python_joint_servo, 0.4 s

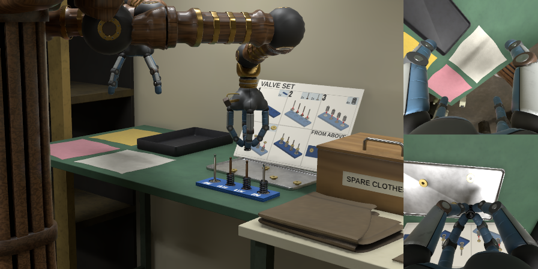R joints 39 91 -104 94 89 -76 11, 721 -187 934, 0 0 -100, 71 70 0, 19, tips 0 -20 179, 19 0 179, 0 19 178, -20 0 179. L joints -61 91 83 120 -94 -96 31, 587 199 1094, 0 0 -100, 0 -100 0, 195, tips 0 110 179, 110 0 179, 0 -110 179, -110 0 179. Torso joints 343. Base. Camera -951 -1441 1377, 74 64 -20, 66 -75 0
right.servo_j([0.680, 1.587, -1.810, 1.649, 1.559, -1.333, 0.191])
right.gripper.move(0.019)
right.move_thumb(0.000, -0.020, 0.179)
right.move_index(0.019, 0.000, 0.179)
right.move_middle(0.000, 0.019, 0.178)
right.move_ring(-0.020, 0.000, 0.179)
left.servo_j([-1.060, 1.585, 1.441, 2.089, -1.641, -1.678, 0.533])
left.gripper.move(0.195)
left.move_thumb(0.000, 0.110, 0.179)
left.move_index(0.110, 0.000, 0.179)
left.move_middle(0.000, -0.110, 0.179)
left.move_ring(-0.110, 0.000, 0.179)
torso.move(0.343)
base.move(0.000, 0.000, 0.000)

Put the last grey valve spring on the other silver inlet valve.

right.servo_j([0.794, 1.648, -1.780, 1.875, 1.579, -1.352, 0.293])
right.gripper.move(0.004)
right.move_thumb(0.000, -0.012, 0.175)
right.move_index(0.008, -0.001, 0.173)
right.move_middle(0.000, 0.007, 0.172)
right.move_ring(-0.008, 0.000, 0.173)
left.servo_j([-1.059, 1.584, 1.437, 2.088, -1.642, -1.682, 0.533])
torso.move(0.342)
